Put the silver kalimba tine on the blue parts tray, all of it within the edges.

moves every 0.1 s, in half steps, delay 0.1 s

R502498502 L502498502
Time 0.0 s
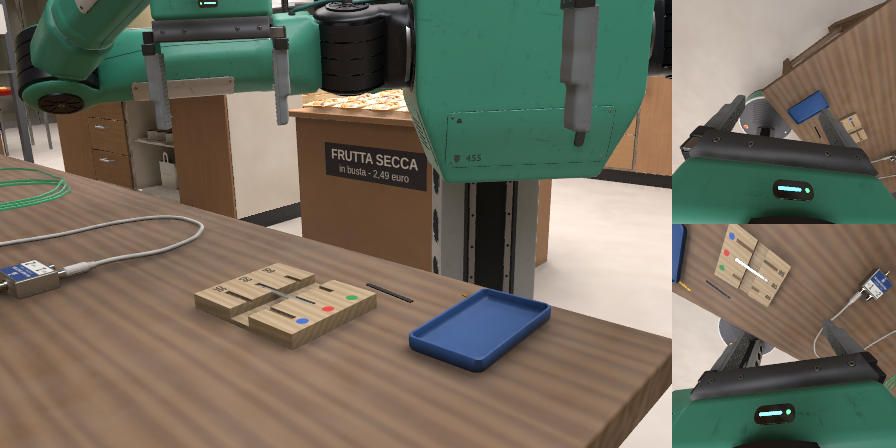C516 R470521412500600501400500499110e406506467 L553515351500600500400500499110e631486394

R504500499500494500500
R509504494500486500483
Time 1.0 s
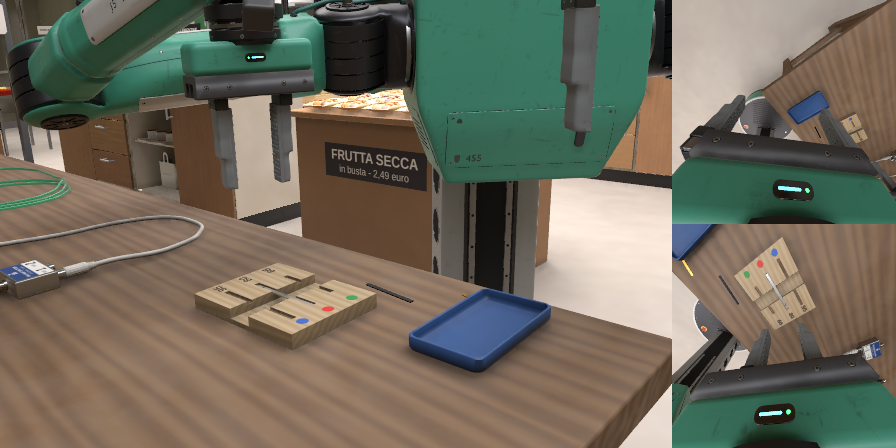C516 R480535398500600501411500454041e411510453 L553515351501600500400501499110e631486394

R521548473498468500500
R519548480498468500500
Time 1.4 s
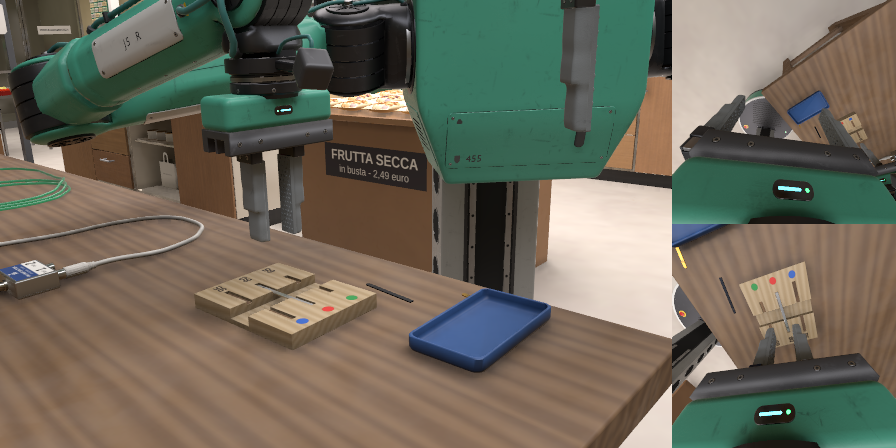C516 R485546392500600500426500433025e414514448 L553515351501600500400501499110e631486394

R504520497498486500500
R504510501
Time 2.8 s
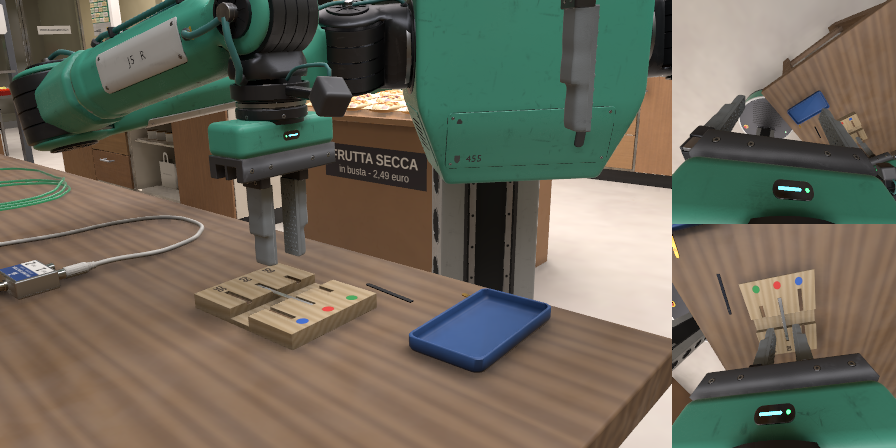C516 R485550391500600500432500427025e414516448 L553515351501600500400501499110e631486394

R502518502
R500528502
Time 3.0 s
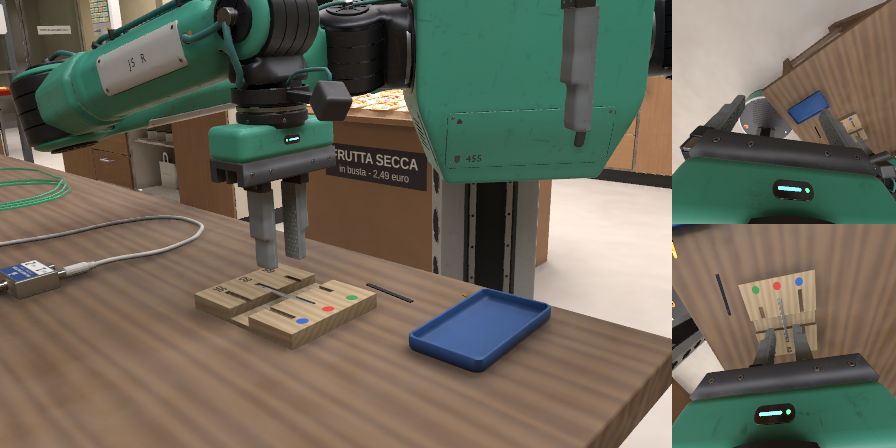C516 R485551391500600500432500427025e414517448 L553515351501600500400501499110e631486394

R502536502
R502532502500500502500
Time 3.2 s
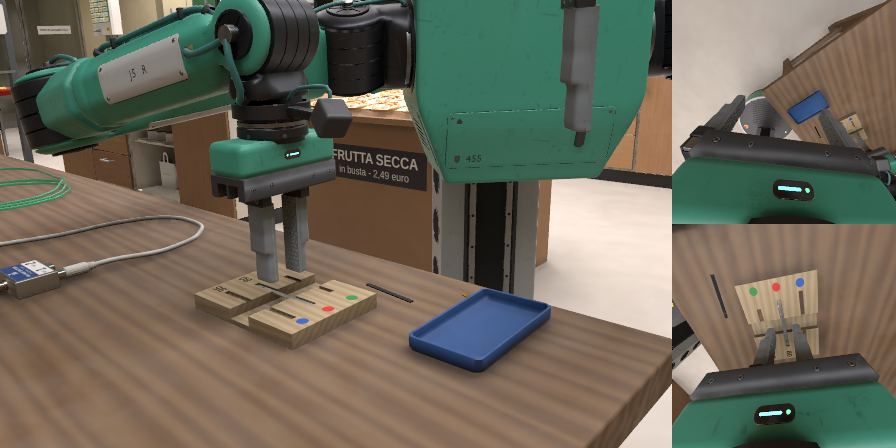C516 R485555391500600500432500427025e414517449 L553515351501600500400501499110e631486394

R502522502
R502512500
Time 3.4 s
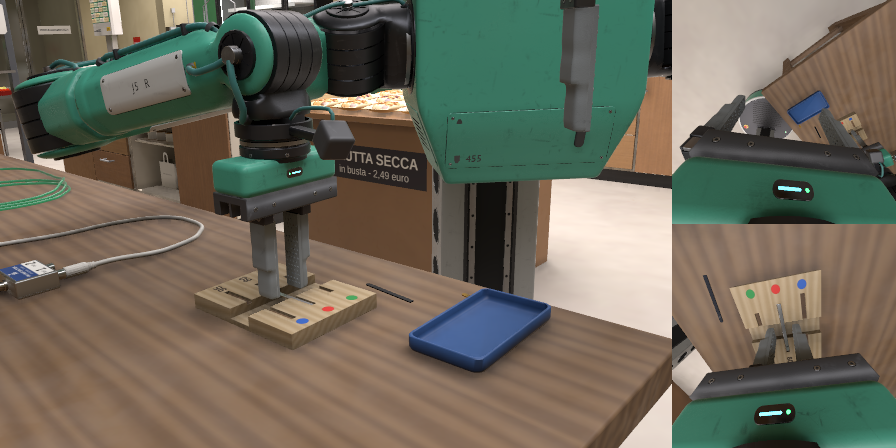C516 R485559391500600500432500427025e414519449 L552515351501600500400501499110e631486394

R500504502
R500500502
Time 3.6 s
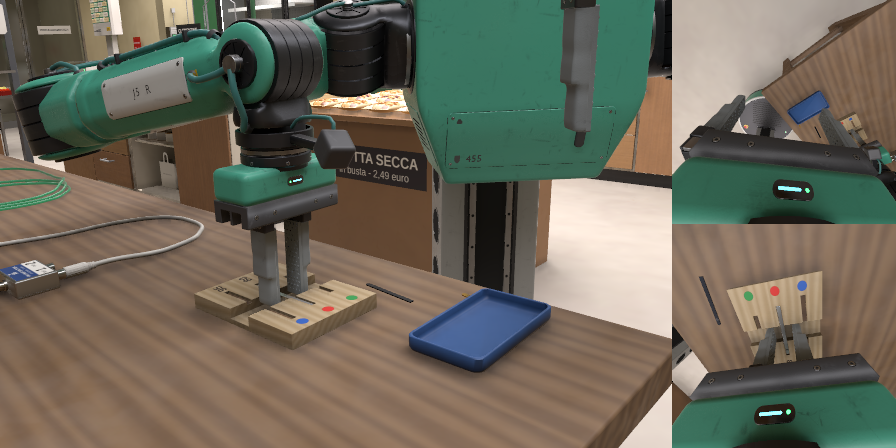C516 R485560391499600500432500427025e414519449 L553515351501600500400501499110e631486394

hold
hold
R503498504500500500475
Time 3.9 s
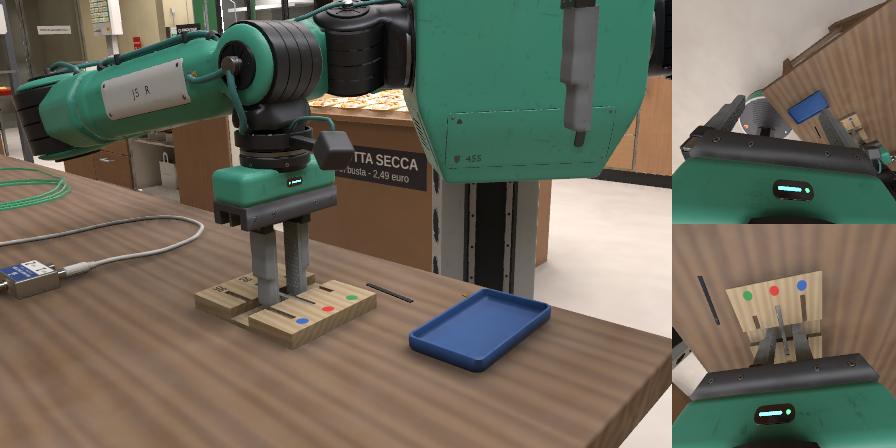C516 R485560391499600500432500427025e414519449 L553515351501600500400501499110e631486394

hold
hold
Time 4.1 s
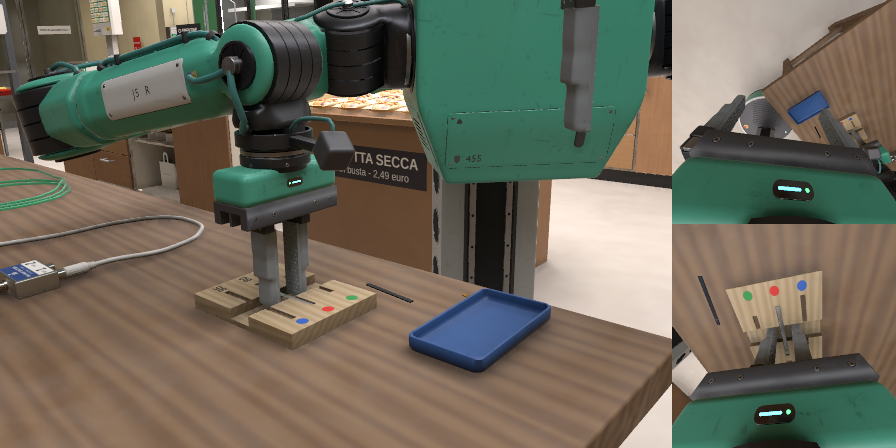C516 R485560391500600500432500427013e414519449 L553515351501600500400501499110e631486394

hold
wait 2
R502492502
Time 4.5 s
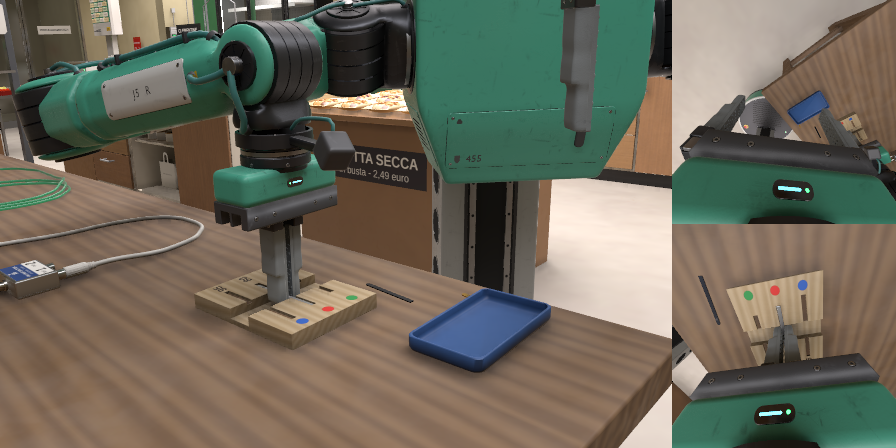C516 R485560391500600500432500427004e414519449 L553515351501600500400501499110e631486394

R502484502
R504470501500502500500
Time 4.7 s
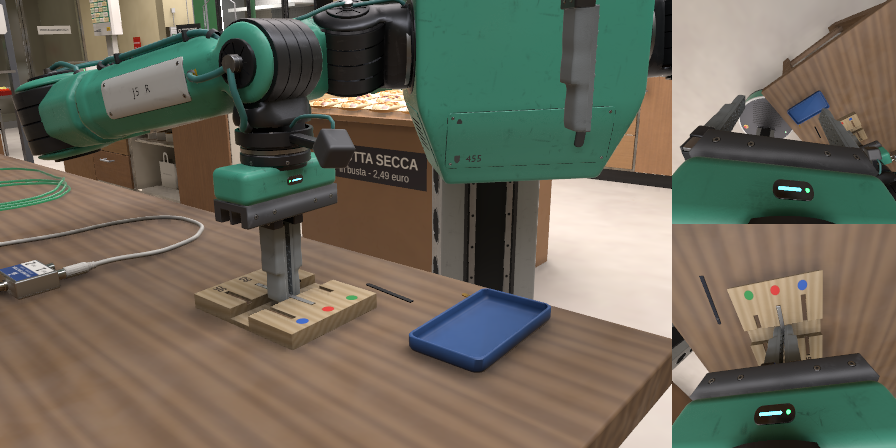C516 R485559391500600500432500427004e414519449 L553515351501600500400501499110e631486394

R508460498500506500500
R515460495500516500500
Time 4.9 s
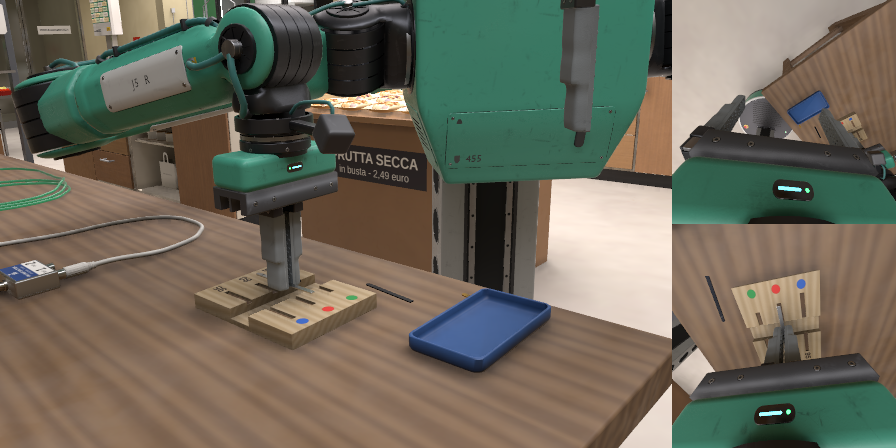C516 R486556391500600500431500428004e414519449 L552515351501600500400501499110e631486394

R523464493500528500500
R529470490500534500500
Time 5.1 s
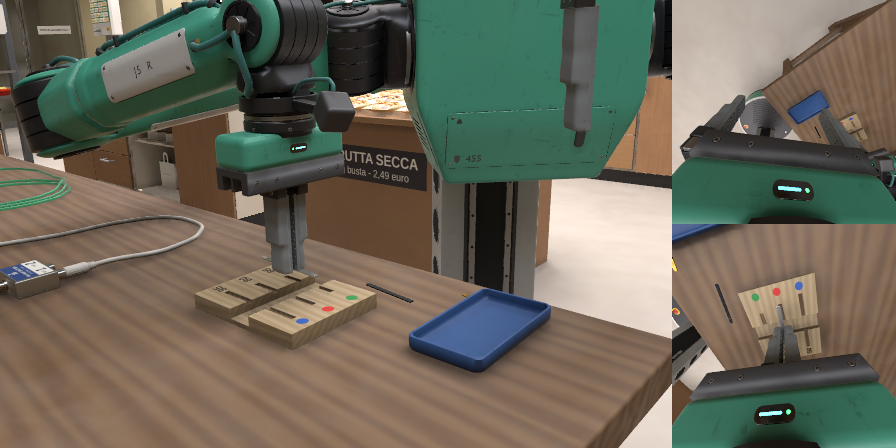C516 R488551390500600500423500436004e416518445 L553515351501600500400501499110e631486394

R536474487500534500500e517486462
R538480486500536500500e521476459
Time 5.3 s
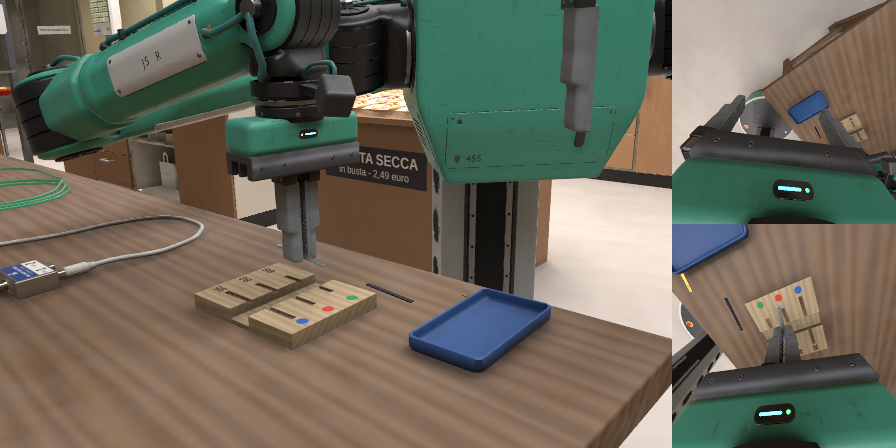C516 R491549389500600501417500444004e417518442 L553515351501600500400501499110e631486394

R540484486498536500500e521482461
R540488486500534498500e523484463
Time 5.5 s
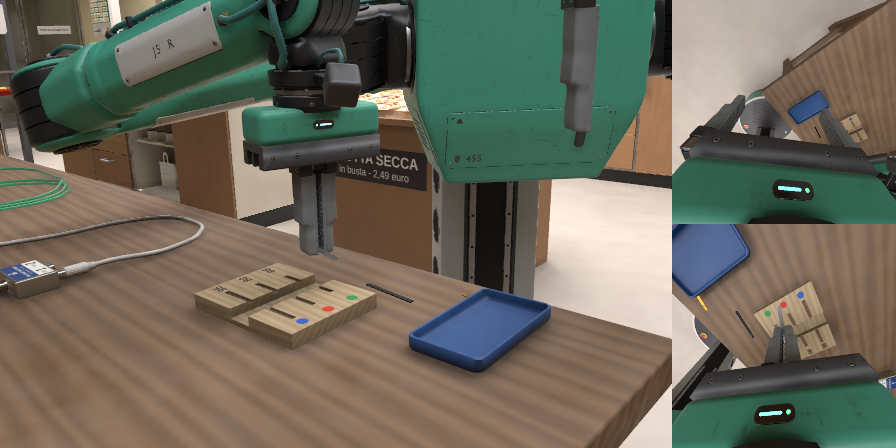C516 R496546387499600500409499459004e420514436 L553515351501600500400501499110e631486394

R540490486500536498500e522482465
R542492486498536498500
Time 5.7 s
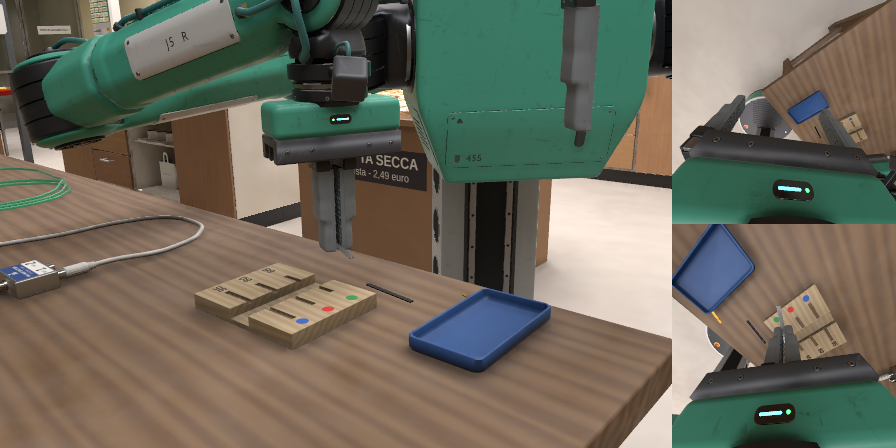C516 R499546385500600501405500469004e422513434 L553515351501600500400501499110e631485394

R542494486498536500500
R542496484500536500500e531494461
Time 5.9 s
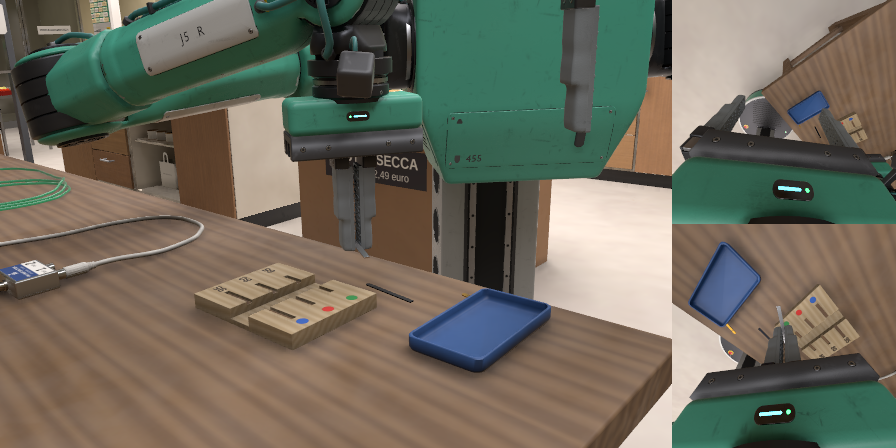C516 R504545384500600500402500483004e424512430 L553515351501600500400501499110e631486394

R542498484500536500500e526478466
R542498486500536498500e526482468
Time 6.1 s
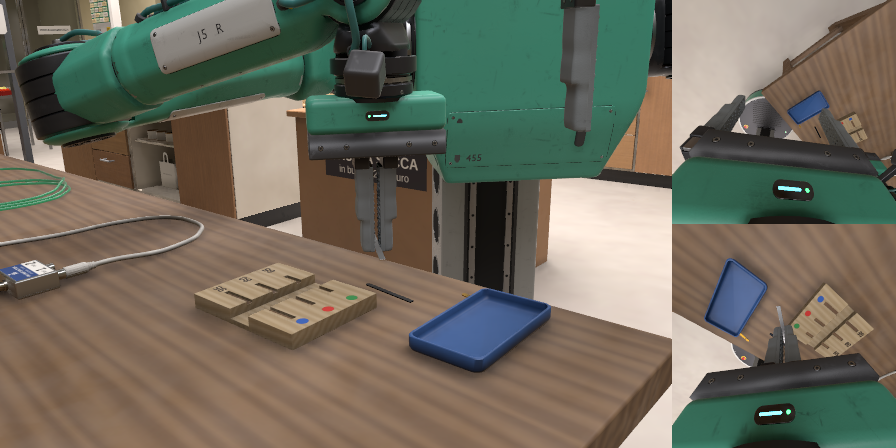C516 R508545382500600500400500497004e428511426 L553515351501600500400501499110e631485394

R542500486500534498500
R540502484500534500500
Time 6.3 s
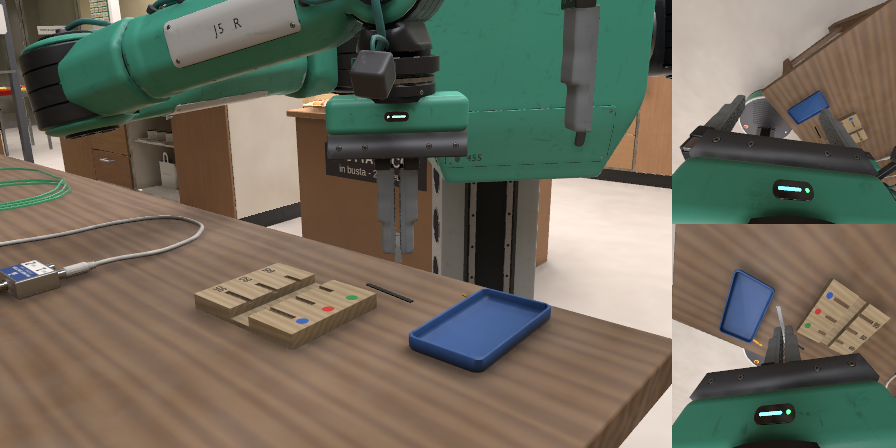C516 R513545380500600500401500511004e430509423 L553515351501600500400501499110e631486394

R540504484500536500500
R540506486498536500500
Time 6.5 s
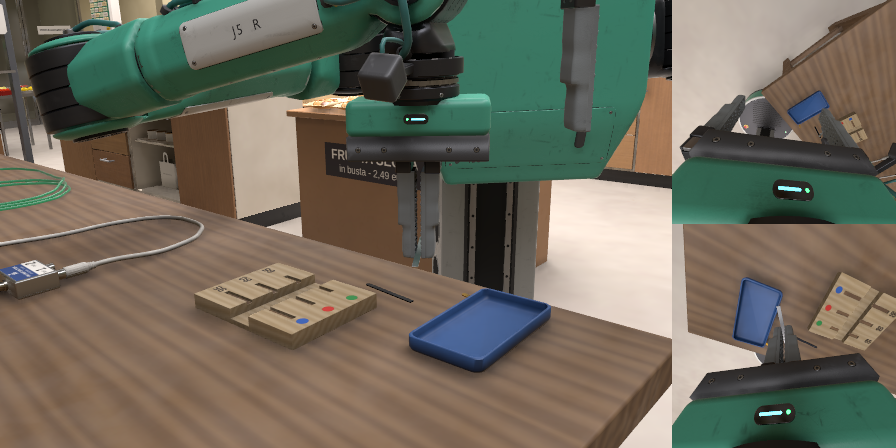C516 R517546378500600501403500524004e434509419 L552515351501600500400501499110e631486394

R540508486498536500500
R538512486500536498500
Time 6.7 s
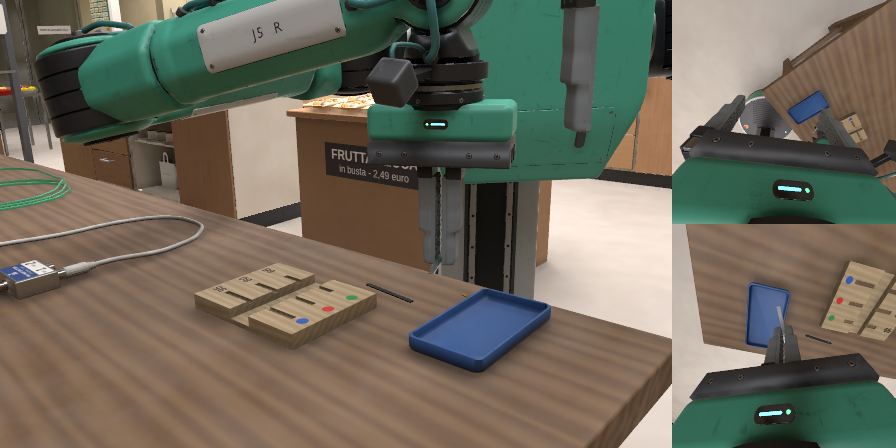C516 R522547376500600500407500538004e437510416 L553515351501600500400501499110e631486394

R537516489500534498500
R527518491500534500500
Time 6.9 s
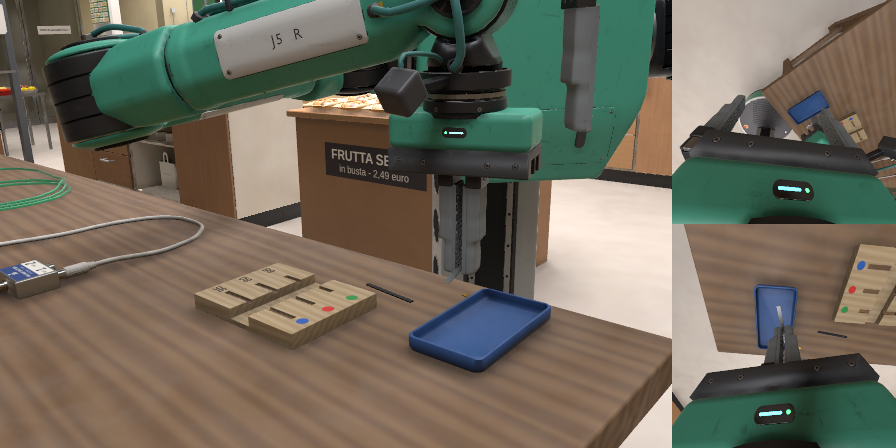C516 R527549374500600500415500553004e442511412 L553515351501600500400501499110e631486394

R517518495498532500500
R510512500498522500500
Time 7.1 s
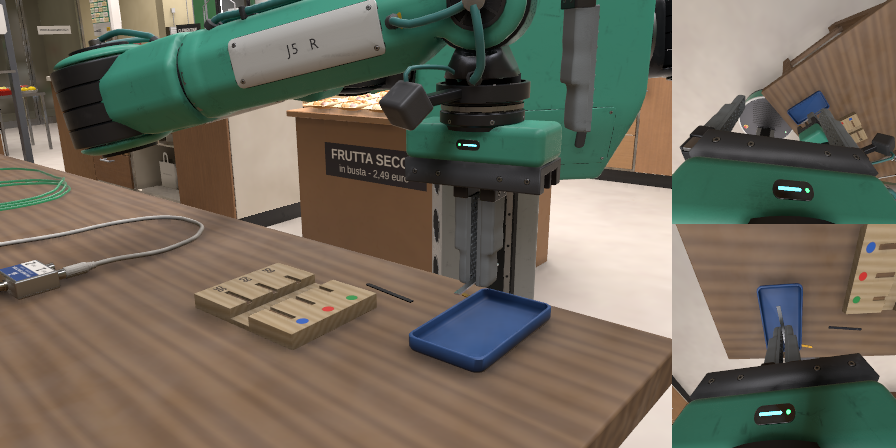C516 R528551373500600500421500561004e443512411 L553515351501600500400501499110e631486394

R504506501500510500500
hold
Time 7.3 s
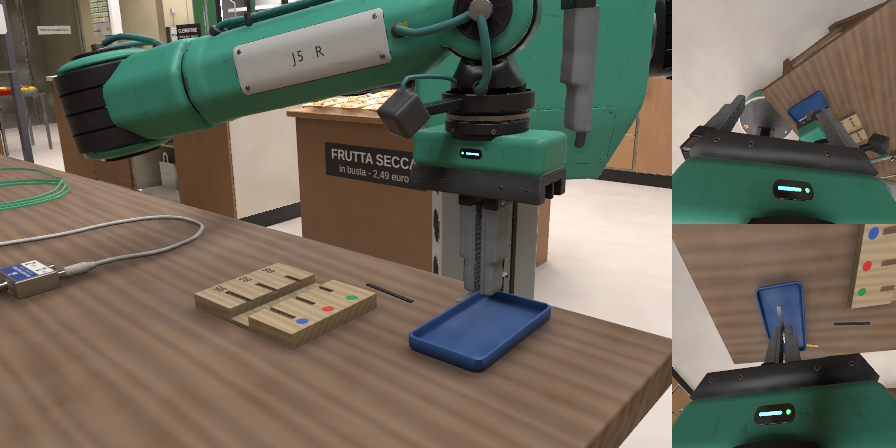C516 R529552373500600500425500567004e444513411 L553515351501600500400501499110e631486394

hold
hold
R503512506500502500500
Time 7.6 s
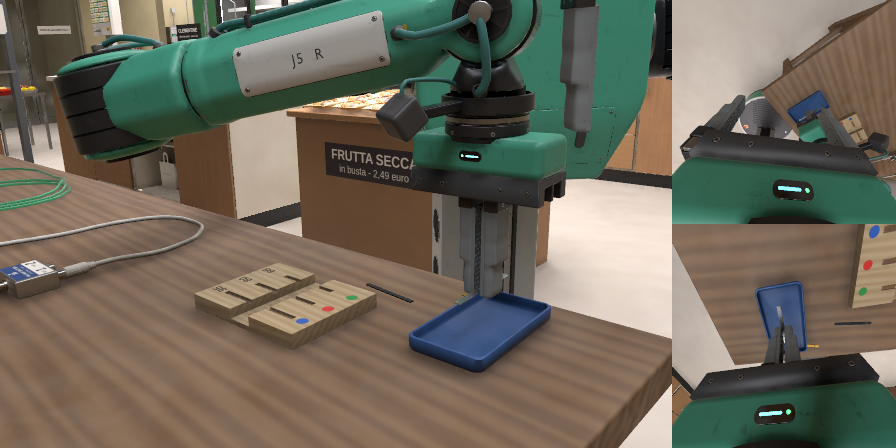C516 R529552373500600500426500567004e444513411 L553515351501600500400501499110e631486394

R503526506500504500500e498508502
R503534504500504500500
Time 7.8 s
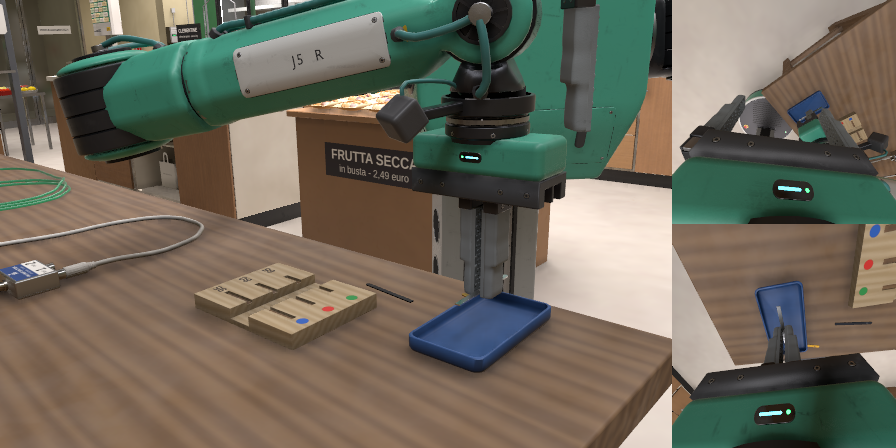C516 R529554374500600500426500567004e444514411 L553515351501600500400501499110e631486394

R503532504498504500500
R501522504
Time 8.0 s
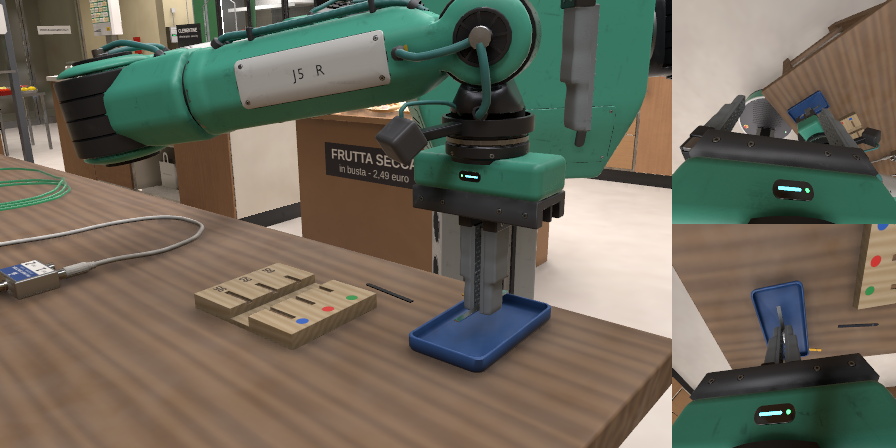C516 R529557374500600500427500569004e444515411 L553515351501600500400501499110e631485394

R502510502
R502502502
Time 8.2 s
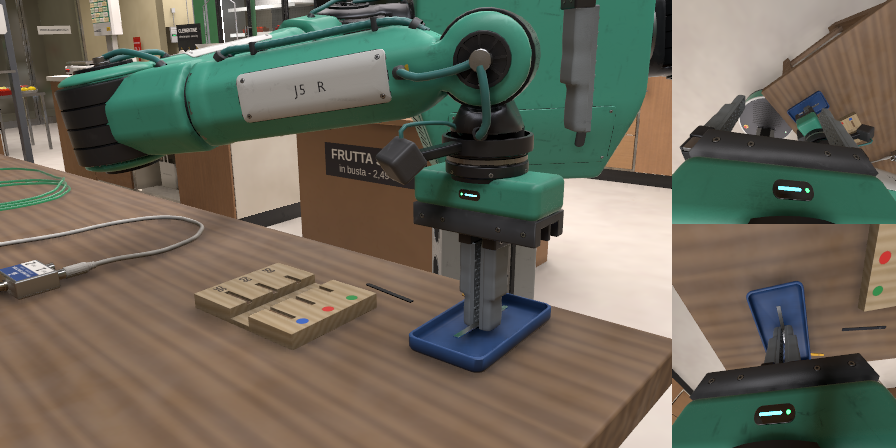C516 R529560374500600500428500569004e444516412 L553515351501600500400501499110e631486394

hold
hold
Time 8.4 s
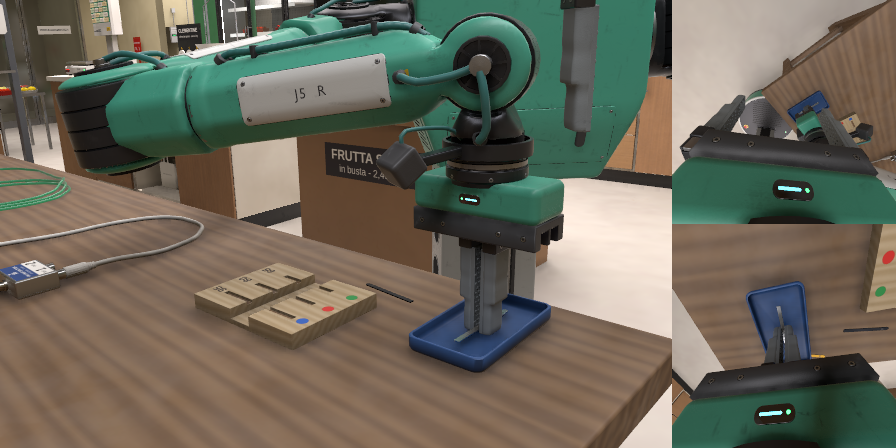C516 R529561374500600500428500569004e444516412 L553515351501600500400501499110e631486394

R500498502500500500512
hold
R502498502
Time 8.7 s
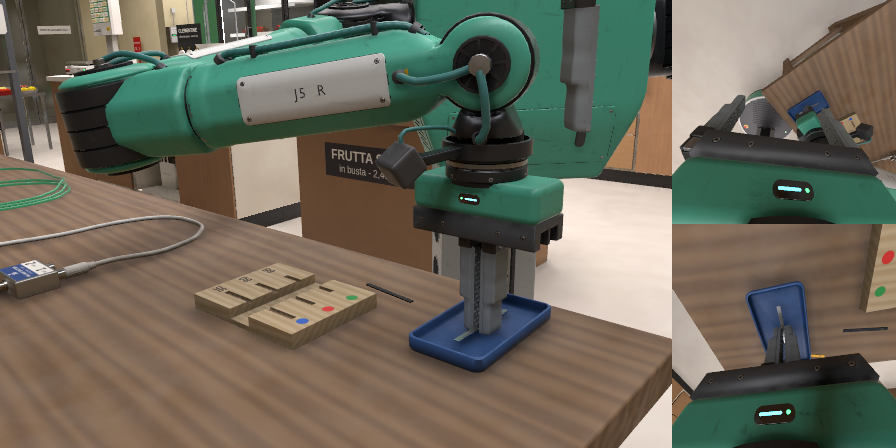C516 R529561374500600500428500569008e444516412 L553515351501600500400501499110e631486394

hold
R502490502
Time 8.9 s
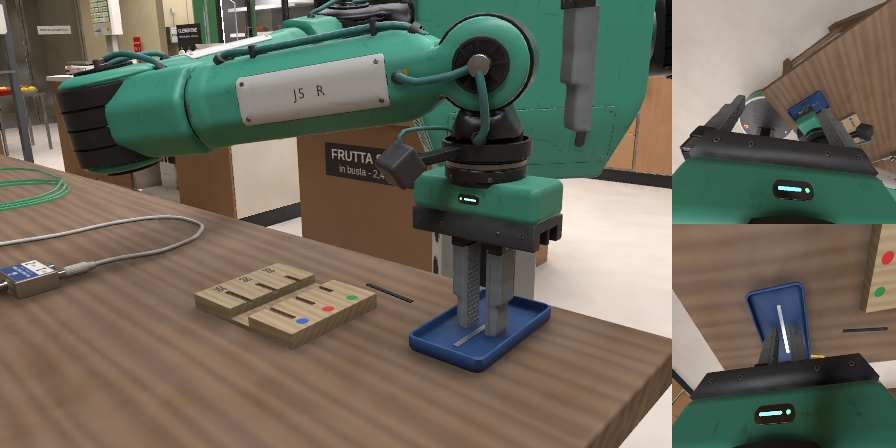C516 R529561374500600500428500569016e444516412 L553515351501600500400501499110e631486394

R502476502
R499454504
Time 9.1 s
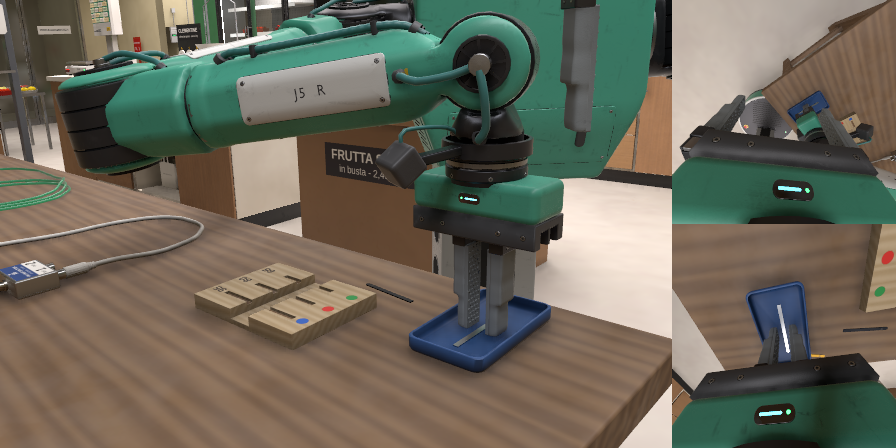C516 R529560374500600500428500569016e444516411 L553515351501600500400501499110e631486394

R493428507
R480414514500500500540
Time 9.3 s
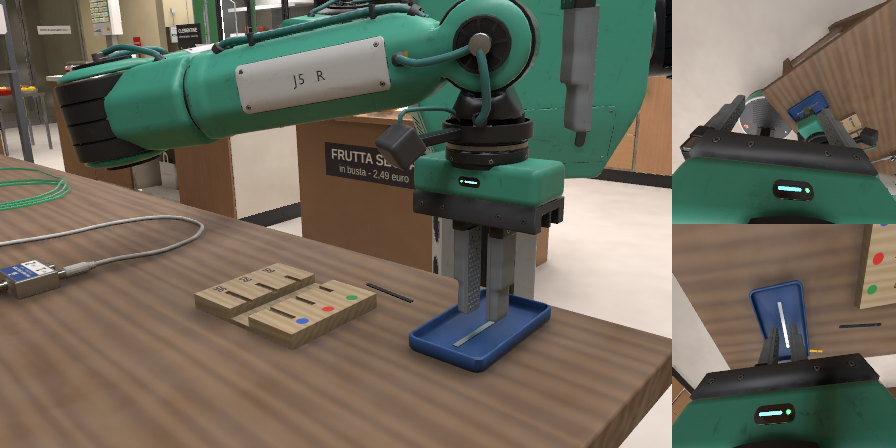C516 R529556374500600500428500569016e444514411 L553515351501600500400501499110e631486394

R466418523500500500540e475444517
R464438523500500502540e468442523
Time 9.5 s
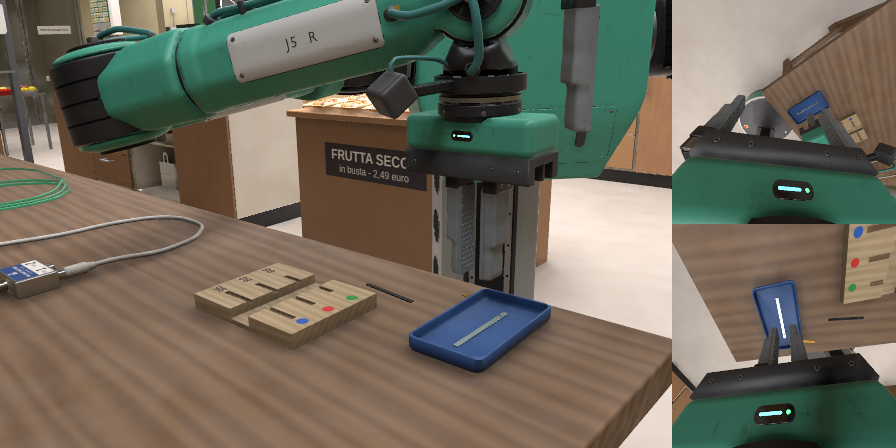C516 R526544376500600499428501569033e440506413 L553515351500600500400500499110e631486394

R475462519500500502540e479464518
R488482511502500500540
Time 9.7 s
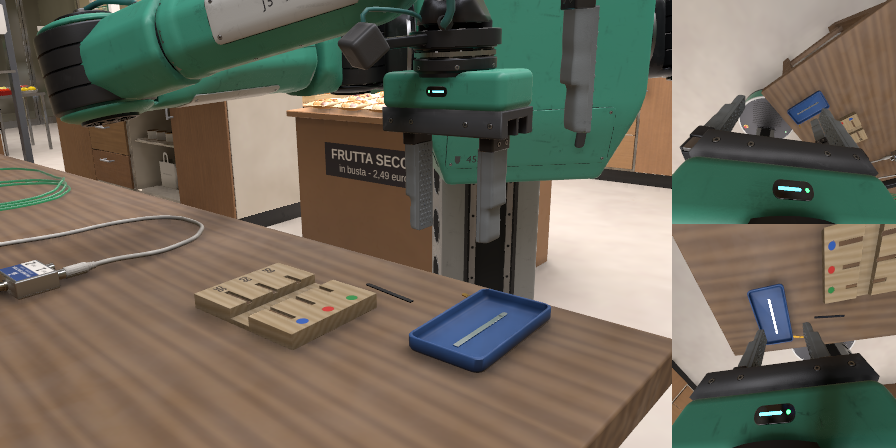C516 R522539378500600499428500569062e438503415 L552515352501600500400501499110e631485394

R497494505502500500527
hold
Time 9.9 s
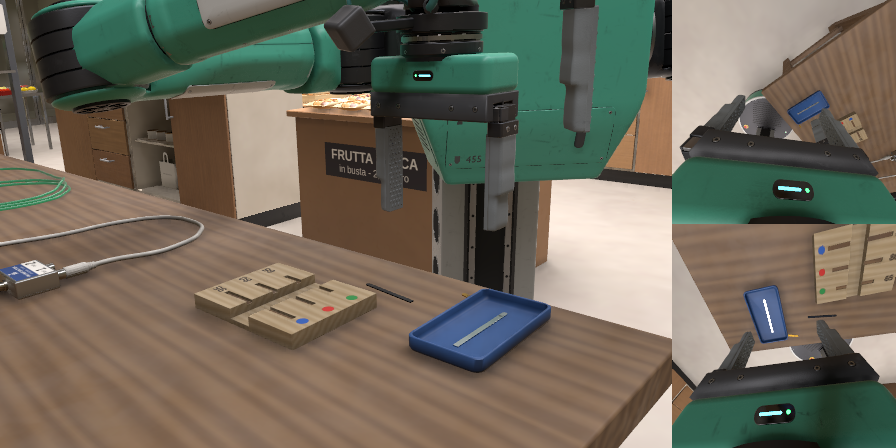C516 R520537379500600500428500569102e437502416 L553515352501600500400501499110e631486394

hold
hold
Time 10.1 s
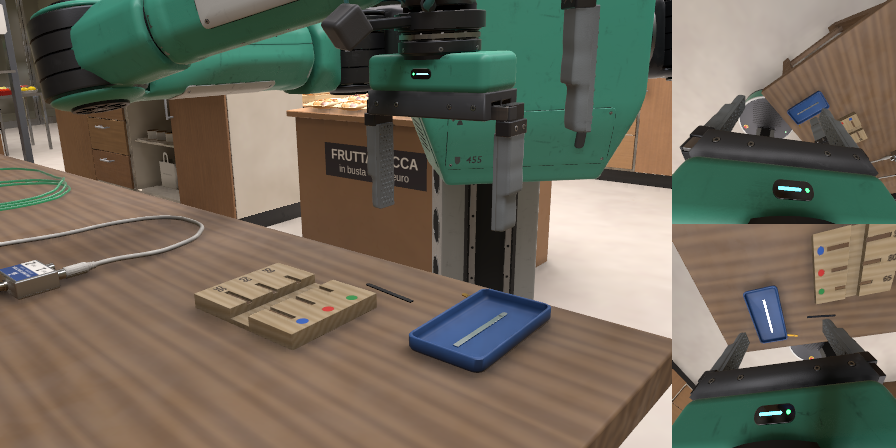C516 R520537379500600500428500569110e437501416 L553515351501600500400501499110e631486394

hold
hold
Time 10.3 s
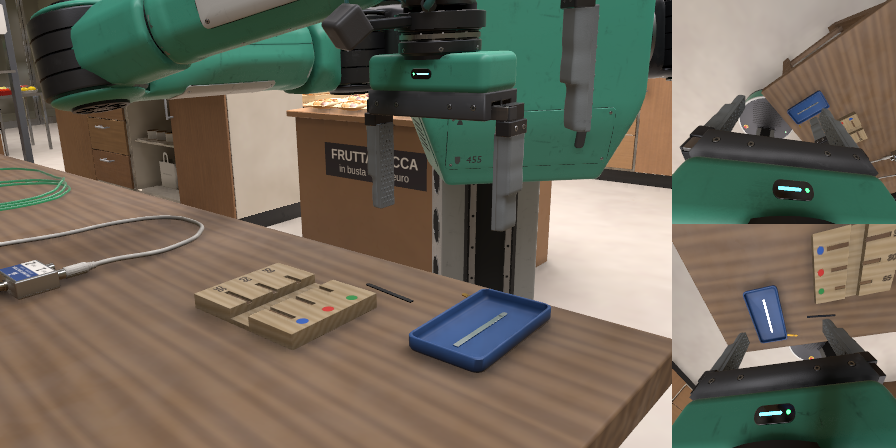C516 R520537379500600500428500569110e437501416 L553515351501600500400501499110e631486394

hold
hold
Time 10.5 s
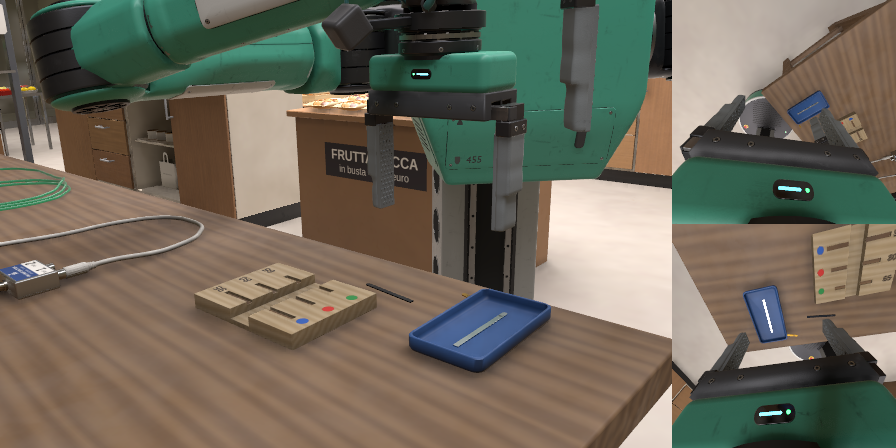C516 R520537379500600500428500569110e437501416 L552515351501600500400501499110e631486394

hold
hold
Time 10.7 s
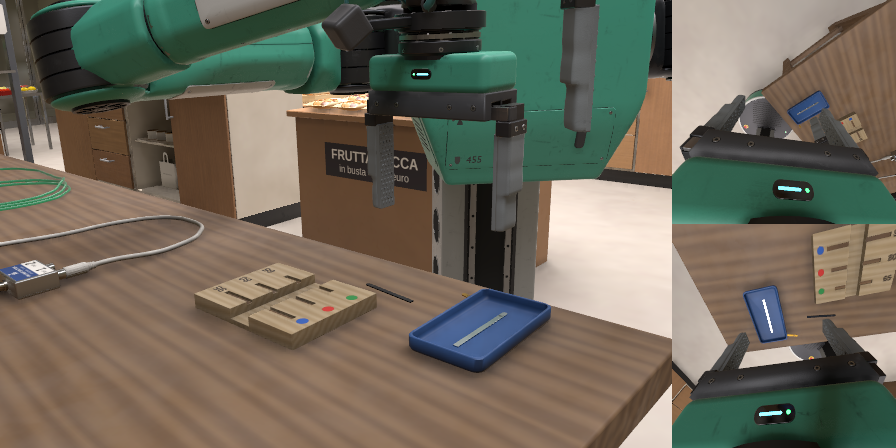C516 R520537379500600500428500569110e437501416 L553515351501600500400501499110e631486394

done
